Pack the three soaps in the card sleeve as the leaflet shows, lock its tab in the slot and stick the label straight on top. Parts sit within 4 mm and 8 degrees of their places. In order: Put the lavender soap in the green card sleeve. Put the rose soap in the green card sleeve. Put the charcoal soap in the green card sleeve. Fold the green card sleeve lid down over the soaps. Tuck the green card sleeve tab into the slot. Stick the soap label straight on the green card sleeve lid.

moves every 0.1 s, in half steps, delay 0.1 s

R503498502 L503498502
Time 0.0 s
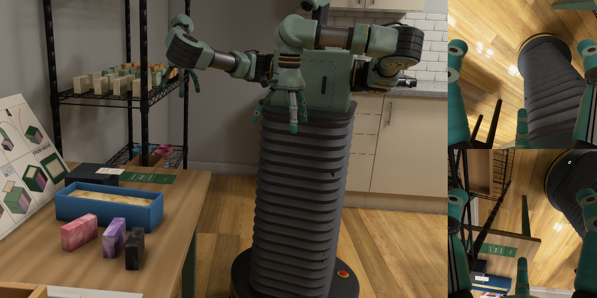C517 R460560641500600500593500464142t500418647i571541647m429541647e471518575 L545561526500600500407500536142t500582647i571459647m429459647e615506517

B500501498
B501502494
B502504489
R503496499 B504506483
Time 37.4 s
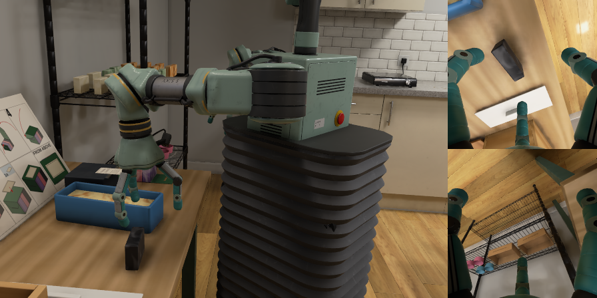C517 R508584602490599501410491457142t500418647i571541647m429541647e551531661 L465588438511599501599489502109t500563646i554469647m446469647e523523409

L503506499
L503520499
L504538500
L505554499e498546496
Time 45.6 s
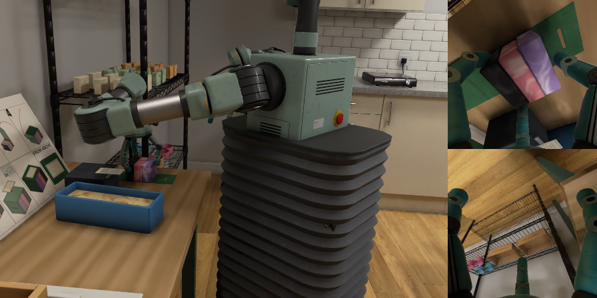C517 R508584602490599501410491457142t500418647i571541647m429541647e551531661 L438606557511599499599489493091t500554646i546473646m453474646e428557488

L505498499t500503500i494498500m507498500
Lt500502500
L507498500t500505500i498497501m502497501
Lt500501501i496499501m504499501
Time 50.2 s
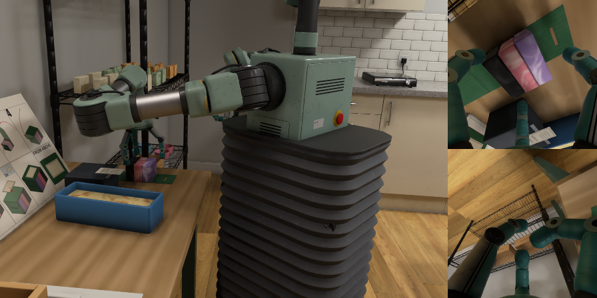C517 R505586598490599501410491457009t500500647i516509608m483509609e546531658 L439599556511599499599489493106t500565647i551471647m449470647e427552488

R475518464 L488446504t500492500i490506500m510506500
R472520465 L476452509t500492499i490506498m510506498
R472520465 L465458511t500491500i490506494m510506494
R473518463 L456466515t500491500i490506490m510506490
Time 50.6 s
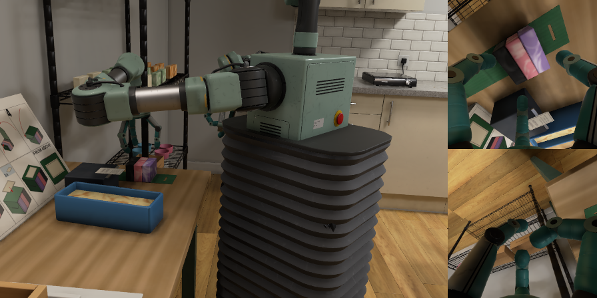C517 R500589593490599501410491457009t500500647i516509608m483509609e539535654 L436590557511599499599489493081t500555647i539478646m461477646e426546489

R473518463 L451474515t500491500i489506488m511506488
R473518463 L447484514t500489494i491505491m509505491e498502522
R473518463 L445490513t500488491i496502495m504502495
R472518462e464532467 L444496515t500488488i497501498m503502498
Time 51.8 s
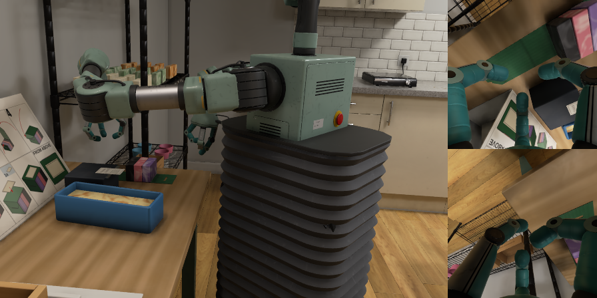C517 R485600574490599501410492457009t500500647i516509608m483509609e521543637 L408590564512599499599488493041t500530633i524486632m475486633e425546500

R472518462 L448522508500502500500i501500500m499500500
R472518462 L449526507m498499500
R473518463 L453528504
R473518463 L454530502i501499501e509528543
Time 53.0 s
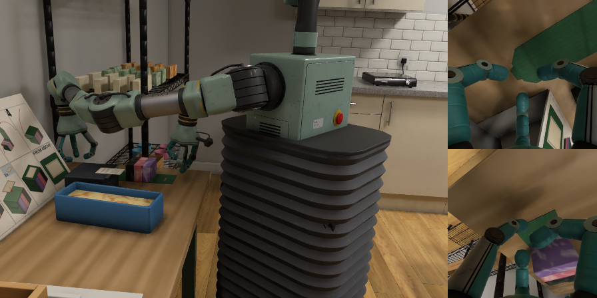C517 R471610557490599501410492457009t500500647i516509608m483509609e510553618 L385609564512599499599488492041t500529633i525486633m475486632e429556515

R489506484 L501522482
hold
hold
R503498499 L505498499500500500500
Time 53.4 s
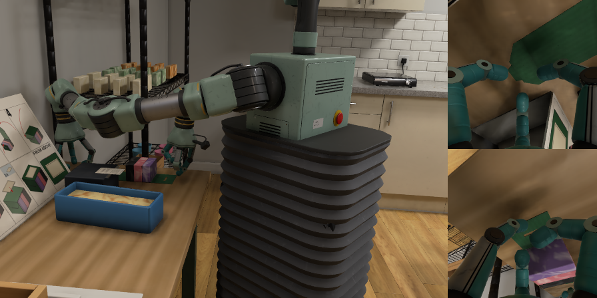C517 R469611554490599501410491457009t500500647i516509608m483509609e509555615 L385613561512599499599488492041t500529633i525486633m475486632e429559513

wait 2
L503496499
hold
R502496501
hold
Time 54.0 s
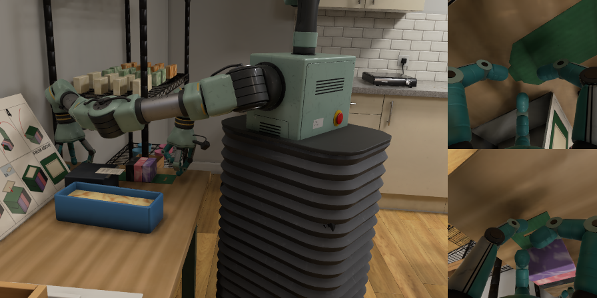C517 R469611554490599501410491457009t500500647i516509608m483509609e509555615 L385613561512599499599488492041t500529633i525486633m475486632e429559513

hold
R504502500 L503508499
R505508499 L501520498
R505514499 L501528498
R504514500 L503526499
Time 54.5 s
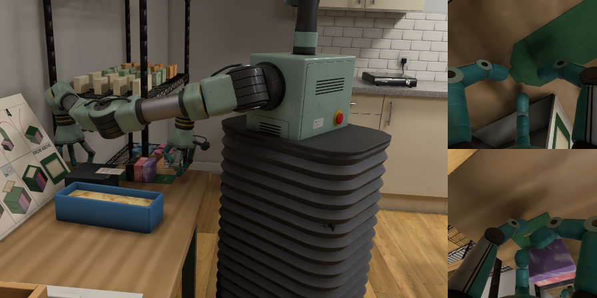C517 R469612554490599501410491457009t500500647i516509608m483509609e509555615 L384616561512599499599488492041t500529633i525486633m475486632e429560513

L504518500
L505510499
L505504499
R503498499
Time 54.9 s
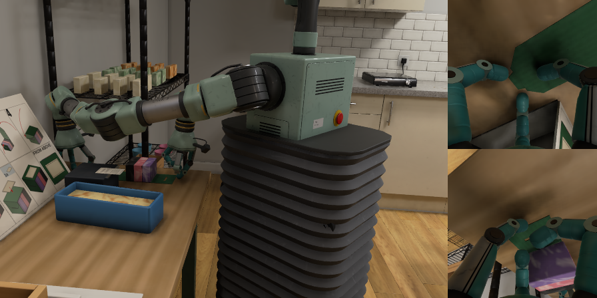C517 R469614554490599501410491457009t500500647i516509608m483509609e509557615 L384619561512599499599488492041t500529633i524486632m475486632e430561514

Lm500500501
Lt500495500i497502501m503502501
Lt500494500i496502501m508505501
Lm504502501
Lt500497500i496502501m504502501
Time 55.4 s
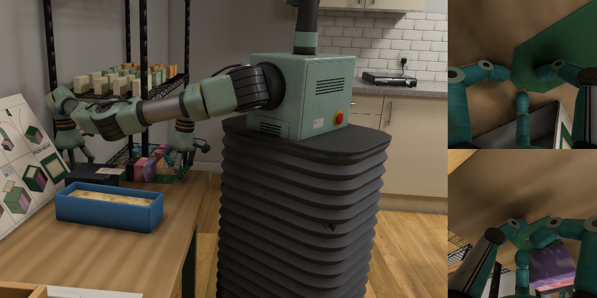C517 R469614554490599501410491457009t500500647i516509608m483509609e509557615 L384619561512599499599488492034t500525633i522487632m478488632e430561514

Lt500497500i496502501m503501501
hold
Lt500499500i500500501m500499500
Lt500500499i497501498m503501498
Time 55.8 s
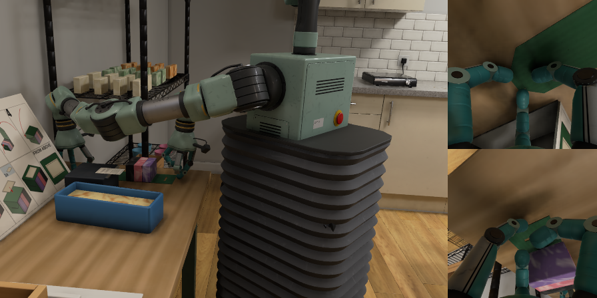C517 R469614554490599501410491457009t500500647i516509608m483509609e509557615 L384619561512599499599488492027t500521633i519489633m481490633e430561514

Lt500498498i494503497m506503497
Lt500497497i493504496m508504496
hold
hold
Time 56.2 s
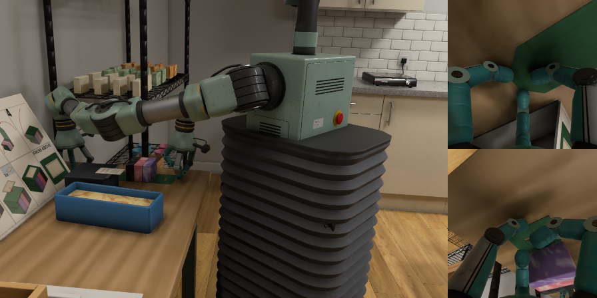C517 R469614554490599501410491457009t500500647i516509608m483509609e509557615 L384619561512599499599488492024t500519630i519490632m482491632e430561514

hold
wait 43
R502502501
R500508500
R500510500
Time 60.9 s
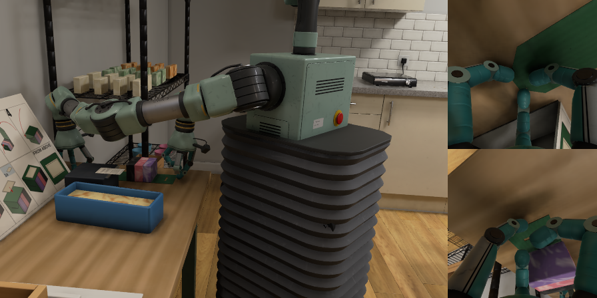C517 R469614554490599501410491457009t500500647i516509608m483509609e509557615 L384619561512599499599488492024t500518629i519491632m482492632e430561514

R500508500
R497504501
R493504500
R490502501
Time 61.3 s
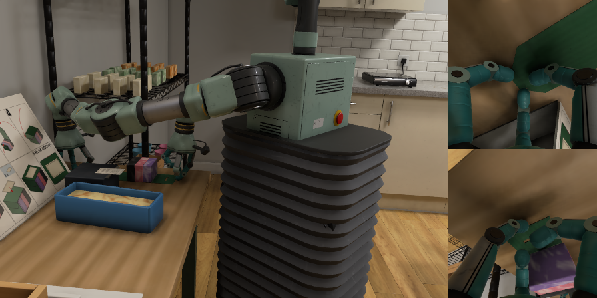C517 R469615554490599501410491457010t500502646i516509608m483509609e509558614 L384619561512599499599488492023t500518629i519491632m482492632e430562514

R487502502t500498501
R492496502t500497502
R492492502
R493486503
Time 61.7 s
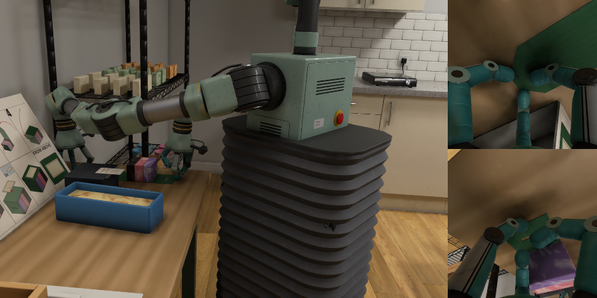C517 R467615554490600501410491457010t500499647i516509608m483509609e509558614 L384619561512599499599488492024t500518629i520491632m482492632e430562514

R495482504
R498478503
R496476502t500503498
R493474503t500504498
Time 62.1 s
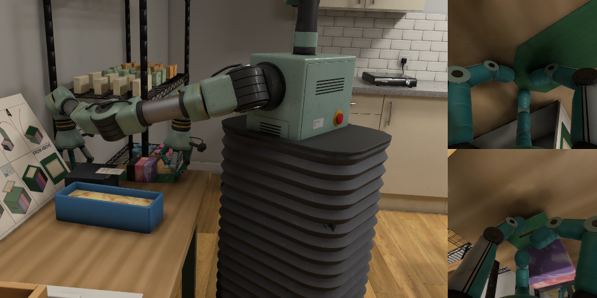C517 R467613554490600501410491457011t500497649i516509608m483509609e509556614 L384619561512599499599488492023t500518629i519491632m482492632e430561514

R492470502t500505497
R486470503e494486494
R482470503t500506497e495492492
R476472504t500507496e495490492
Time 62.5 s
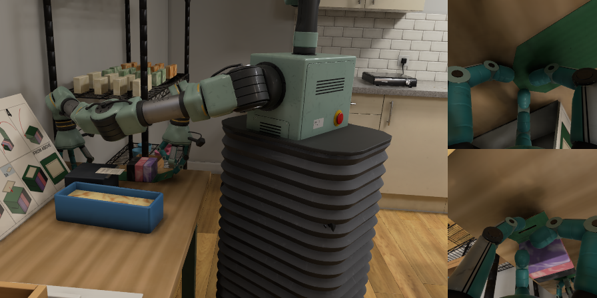C517 R465609554490600501410492457012t500496649i516509608m483509609e508553613 L384619561512599499599488492023t500518629i519491632m482492632e430561514

R476474504t500508496e495490492
R498486503t500509495
R521502501t500510495
R539522498
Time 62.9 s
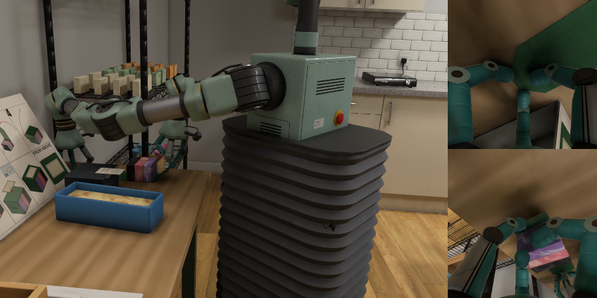C517 R463605555490600501410492457010t500499647i516509608m483509609e507550612 L384619561512599499599488492024t500518629i519491632m482492632e430561514

R543536495
R532544498t500497502
R517544499t500495503
R504534500
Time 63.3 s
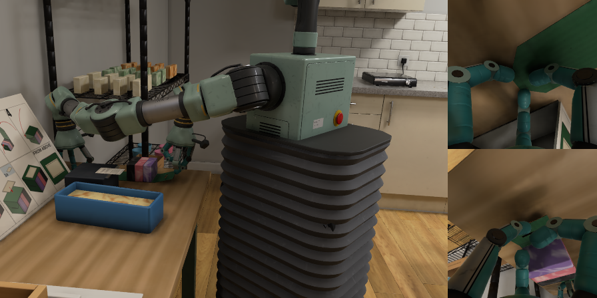C517 R469611554490599501410491457012t500504645i516509608m483509609e508554615 L384619561512599499599488492023t500518629i519491632m482492632e430561514

R496522500
R489510503
R486502501t500499500
R485494502
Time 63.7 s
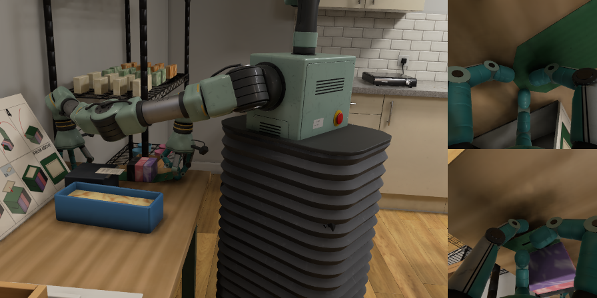C517 R468615554490599501410491457010t500501646i516509608m483509609e509558614 L384619561512599499599488492023t500518629i519491632m482492632e430562514

R483486501
R483476501e495494492
R481468500
R477466503
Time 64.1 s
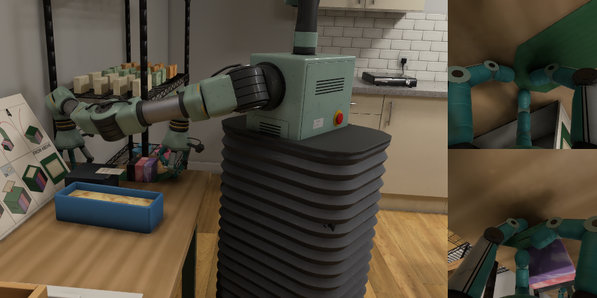C517 R464613554490599501410491457009t500500647i516509608m483509609e508557613 L384619561512599499599488492023t500518629i519492632m482492632e430562514

R473466502
R467468504
R465470504
R465478504t500501500
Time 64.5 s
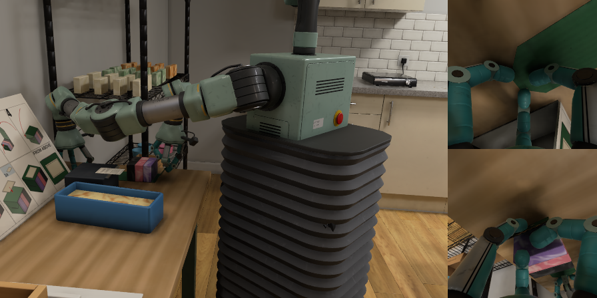C517 R459608555490599501410491457010t500499647i516509608m483509609e507553611 L384619561512599499599488492023t500518629i519492632m482492632e430562514

R469486505
R477492503
R486496501
hold
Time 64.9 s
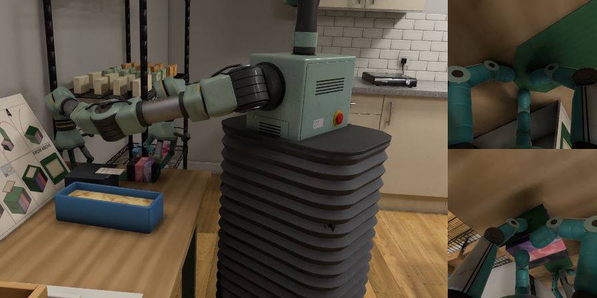C517 R454606555490599501410491457010t500499647i516509608m483509609e506552608 L384619561512599499599488492023t500518629i519492632m482492632e430562514

Rt500502499
R502496501
hold
hold
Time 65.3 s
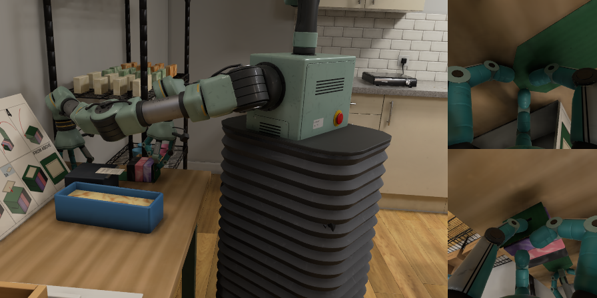C517 R453606555490599501410491457009t500500647i516509608m483509609e505552608 L384619561512599499599488492023t500518629i519492632m482492632e430562514

hold
R510494499 L505494499
R519490500 L505488499
R532484498 L505478499
R543482498496502502500 L505468499
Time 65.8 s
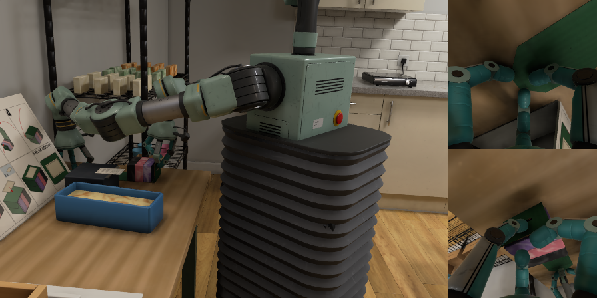C517 R454606555490599501410491457010t500501647i516509608m483509609e506551608 L384619561512599499599488492023t500518629i519491632m482492632e430561514

R555486498481510516500t500500499e533528565 L507454500
R562494505462518531500t500499500e565574598 L510444499
R568500515446526539500e598618616 L517426499
R566502526437528542500e626644612 L524412498
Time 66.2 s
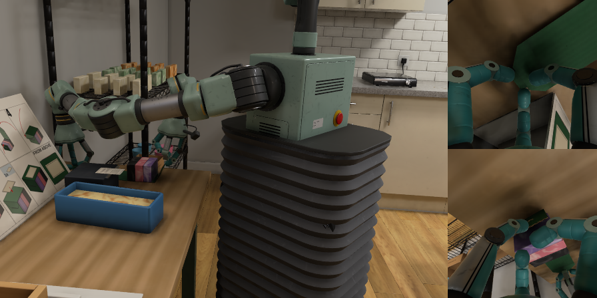C517 R462604555482598493409481462010t500501646i516509608m483509609e510554618 L384613561512599499599488492023t500518629i519491632m482492632e429559513

R559510534434528539500 L537400497t500498500i492502497m507502497
R548516541432526538500 L548394494
R530528544431524537500 L564394492
R513538543432520536500 L577400493t500502503i501498502m499497502
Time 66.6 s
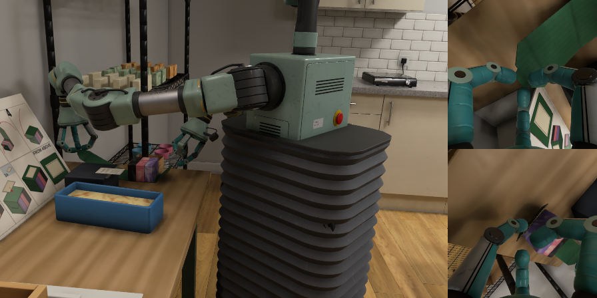C517 R470605559457583464413451490009t500500646i516509608m483509609e533579635 L389598561512599499599488492018t500517629i516492631m485493631e427552507

R500540535440516529500 L587412492t500503503m495496503
R493534524453512523500 L590426491m494496504
R492522514470508515500 L582452492m497499501
L575474492t500504501i505498501m496498501
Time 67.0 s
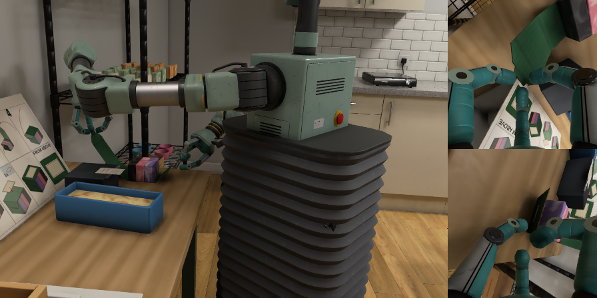C517 R471611565441557444423438518009t500500646i516509608m483509609e560601635 L402583560511599499599489492021t500519632i516491632m484490632e425542498

R499502502 L571492494t500512500i513493500m490495499
L573500495i515492500m490495500
L579500494m493496500
L583498494t500503500i504498500
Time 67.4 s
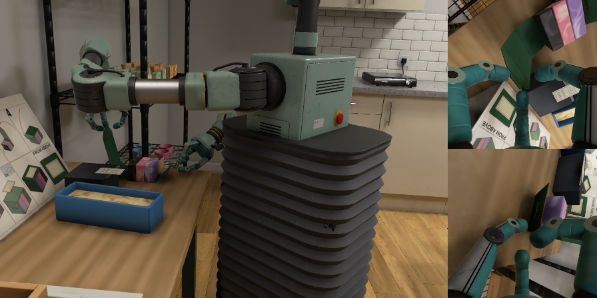C517 R470612565438551441426437524009t500500646i516509608m483509609e564604633 L414580559512599499599488492040t500528633i525485633m476487632e425539493

L586496494i498501500
L587498492
L587502492
L587508492
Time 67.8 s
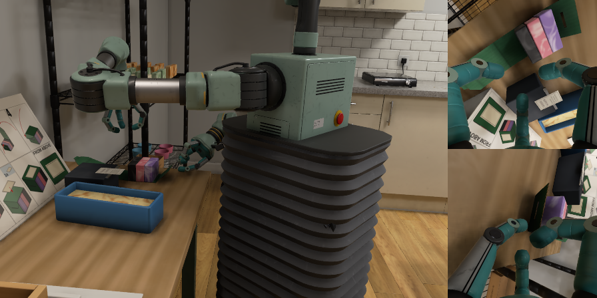C517 R470612565438551441426437524009t500500646i516509608m483509609e564604633 L428580558511599499599488492047t500531633i528484633m474485633e425538490

L586516494
L583524494
L577534493
L567540494
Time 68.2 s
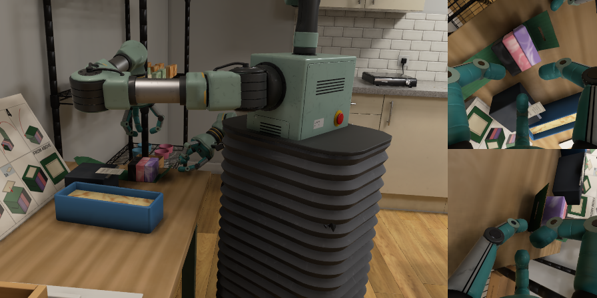C517 R470612565438551441426437524009t500500646i516509608m483509609e564604633 L442583556512599499599488492046t500531633i527484633m474485633e426538489

L554544495
L539538498t500497500i496502500m504502500
L517504499501500505500t500496500e500510507
L493462500502500513500i496503500m505503500e498480508
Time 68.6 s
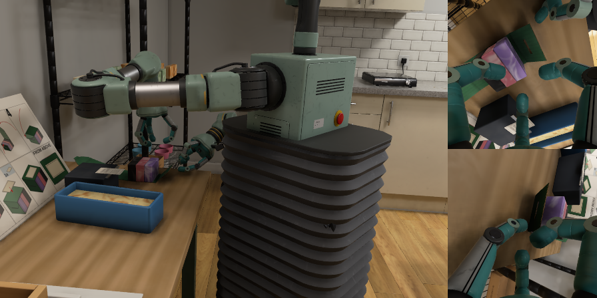C517 R470612565438552441426437524009t500500646i516509608m483509609e564604633 L452590556512599499599488492045t500531633i527484633m474485633e426542490

L463424503502500520500t500494500i496503500m504503500e496446507
L436406505502500524500t500499500i499501500m501501500e499420502
L410408509502500527500t500497499i496502498m503502498
L394420508501500529500t500498500i498501500m501500500
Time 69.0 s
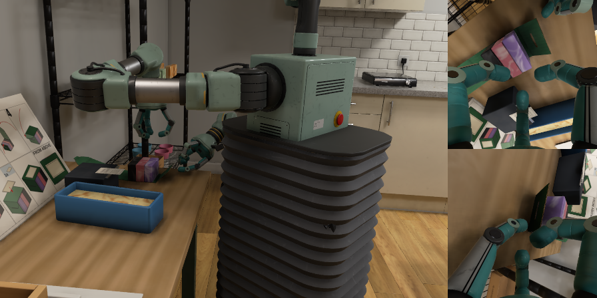C517 R470612565438552441426437524009t500500646i516509608m483509609e564605633 L447582556503600500600497492034t500525633i522487633m479488633e425536490

L380444509501500529500t500500499i498501499m502501499
L373462509503500530500t500498499i496502498m505503498
L370484510503500530500t500501500i499500500m501501500
L373500509503500530500t500498500i497502499m503501499
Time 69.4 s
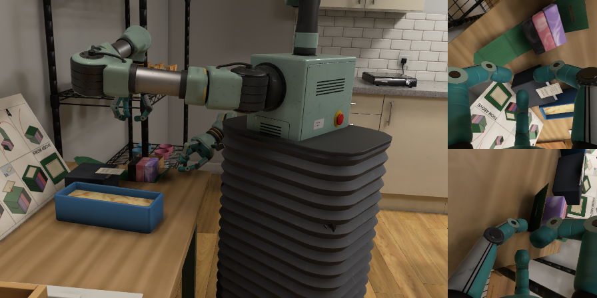C517 R470612565438552441426437524009t500500646i516509608m483509609e564604633 L427571558487599501599513492030t500524632i520489631m481489632e426528489

L392512509501500526500t500499501i501499502m497498502e497542510
Re499496502 L417516506501500522500t500499501e497544512
Re500500496 L453512504
L480506502
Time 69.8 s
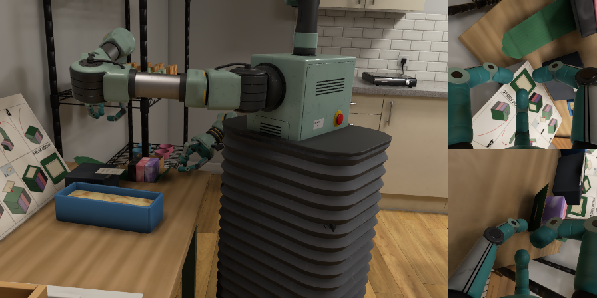C517 R470612565438552441426438524009t500500646i516509608m483509609e564604633 L407572559473596502596527493028t500523632i519489632m481489632e425534490

Li501500500
L502498501501500503500
hold
hold
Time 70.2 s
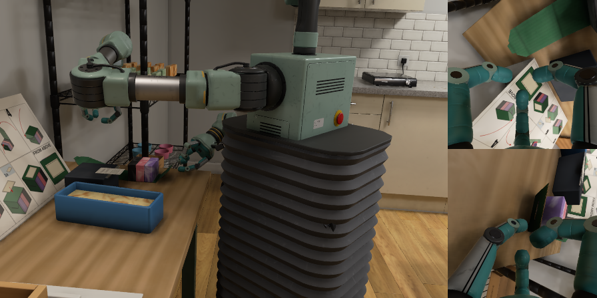C517 R470612565438552441426437524009t500500646i516509608m483509609e565605633 L404573559470595503595530493030t500523633i520489633m480488633e425536490

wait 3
L504496500
hold
hold
L489496503497514493500t500508500i507496500m493496500
L472500504492526486500t500512504i512493506m488493506
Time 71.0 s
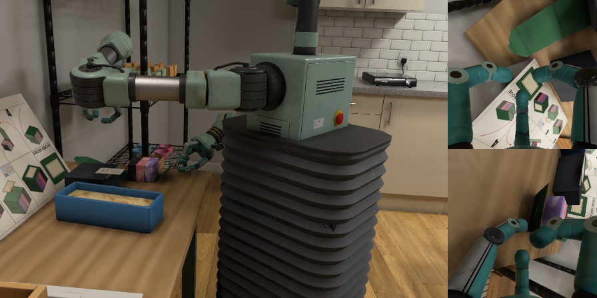C517 R470612565438552441426437524009t500500646i516509608m483509609e565605633 L404573560469595503595531492030t500523633i520489633m480488633e425536490

L453508504487542478500t500512506
L445520506484554472500
L446534507486562468500t500503502
L454548507490564466500t500502501
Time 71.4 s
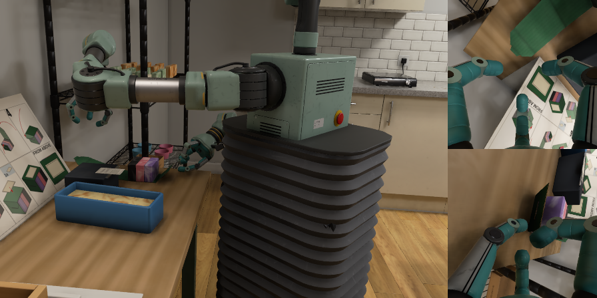C517 R470612565438552441426437524009t500500646i516509608m483509609e565605633 L396575560483599502593517467056t500536638i531482638m469482639e425538494

L466558505493566465500e505548561
L476566504495566466500t500501500
L486570503499566467500
L492570502502566466500
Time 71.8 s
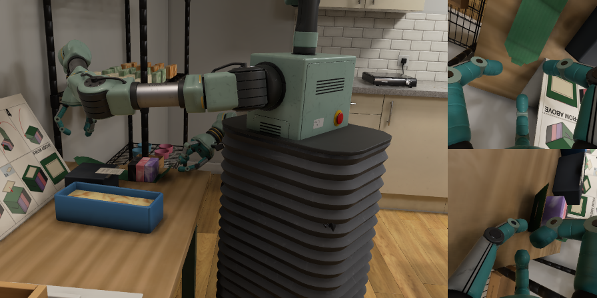C517 R470612565438552441426437524009t500500646i516509608m483509609e565605633 L390586561504600500575497435058t500537639i532482639m468481639e425544503

L496568502506564466500
L499566502507558469500
L503564499506540478500
L508562498
